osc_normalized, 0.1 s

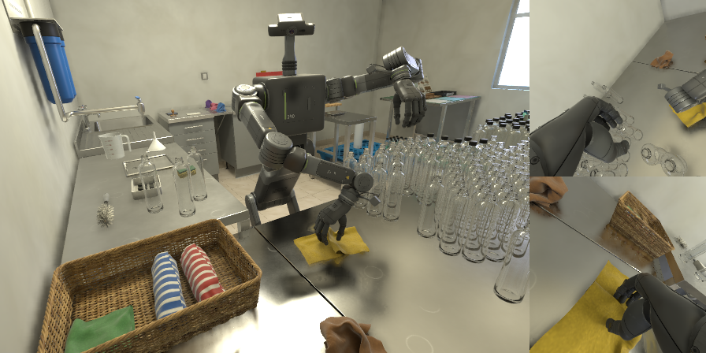R 460 -103 26, 0 -1 -100, -9 -100 1, 37, tips 15 21 125, 21 73 126, 4 73 125, -13 74 122, -27 76 109. L 441 182 393, 0 0 -100, -96 27 0, 31, tips 15 -24 125, 21 -70 126, 4 -70 126, -13 -71 121, -28 -73 109. Base. Camera 1111 -641 604, -84 38 -38, 43 90 -4

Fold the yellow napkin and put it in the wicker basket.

[0.001, 0.000, -0.009, 0.004, -0.003, 0.000, 0.22, 0.000, 0.000, 0.000, 0.000, 0.000, 0.000, 0.000, 0.000, 0.000, 0.000, 0.000, 0.000, 0.000, 0.000, 0.000, 0.000, 0.000, 0.000, 0.000, 0.000, 0.000, 0.34, 0.000, 0.000, 0.000, 0.000, 0.000, 0.000, 0.000, 0.000, 0.000, 0.000, 0.000, 0.000, 0.000, 0.000, 0.000, 0.000, 0.000, 0.000]
